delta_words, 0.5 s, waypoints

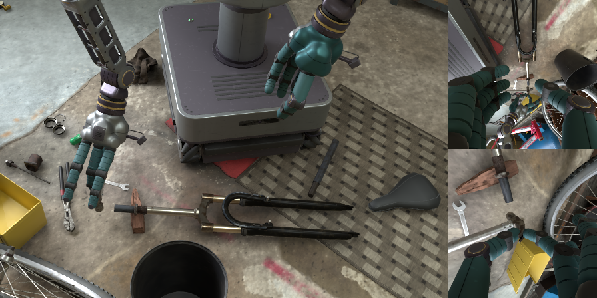R -311 1243 894, -20 84 -51, -13 -54 -83, 4, tips 0 -19 232, 37 125 232, 0 13 233, -37 124 232. L 220 890 934, -28 96 -6, -7 -8 -99, 59, tips 0 45 232, 37 -42 235, 0 -42 235, -37 -41 235. Camera 1402, 5 76 65, 100 -7 0

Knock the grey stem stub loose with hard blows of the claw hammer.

R left 9 up 14 near 11 tipaway 4 cw 8 close 4t500519491i500500500m500476489r500501500 L right 0 open 1t500501501i500499500m500500500r500500500
